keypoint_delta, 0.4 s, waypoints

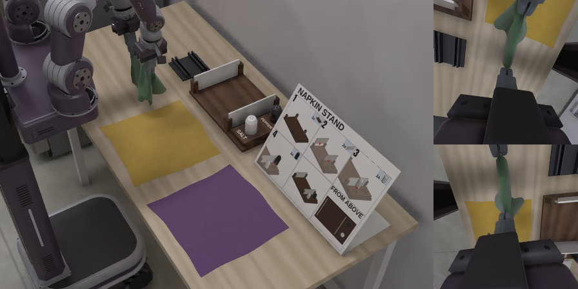R -219 1212 1517, -13 98 16, 80 1 59, 2. L -285 1212 1625, 11 98 -16, -81 -1 -59, 2. Base. Camera 1404, 0 72 70, 100 0 0

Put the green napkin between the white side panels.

R501500499497500497504501502 L501500499504500503497500497 B581427499
